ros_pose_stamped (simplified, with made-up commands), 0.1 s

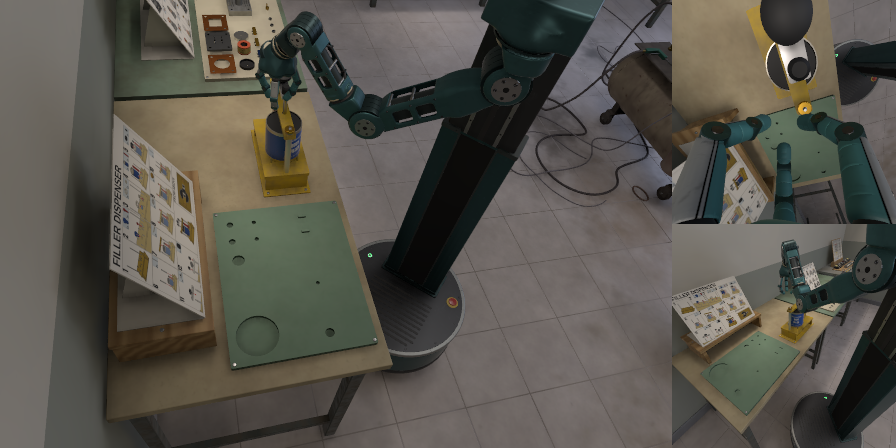R 208 -505 1103, -1 0 -100, 6 100 0, 36, tips 0 -26 152, 23 13 152, -23 13 153. Base. Camera 1084 73 1974, -56 -22 -80, -51 85 13
pose: {position: {x: 0.2083, y: -0.5050, z: 1.1033}, orientation: {x: -0.030, y: -1.000, z: 0.000, w: 0.005}}
gripper: {position: 0.0362}
thumb: {thumb_x: 0.0000, thumb_y: -0.0264, thumb_z: 0.1522}
index: {index_x: 0.0230, index_y: 0.0133, index_z: 0.1520}
middle: {middle_x: -0.0227, middle_y: 0.0131, middle_z: 0.1526}
base: {forward: 0.0000, left: 0.0000, turn_left: 0.000}

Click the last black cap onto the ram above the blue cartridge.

pose: {position: {x: 0.2576, y: -0.4911, z: 1.0977}, orientation: {x: 0.025, y: -1.000, z: 0.001, w: 0.000}}
gripper: {position: 0.0359}
thumb: {thumb_x: 0.0000, thumb_y: -0.0270, thumb_z: 0.1517}
index: {index_x: 0.0224, index_y: 0.0128, index_z: 0.1519}
middle: {middle_x: -0.0227, middle_y: 0.0134, middle_z: 0.1527}
